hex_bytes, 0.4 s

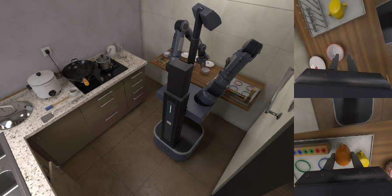R 676 961 1112, 0 100 0, -70 0 72, 49. L 542 932 1336, 29 96 0, -90 27 -34, 26. Base. Camera 1782, -2 72 70, 100 3 0

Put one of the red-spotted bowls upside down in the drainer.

8008008318008008009BF7D08148D176E67B693C42800800800
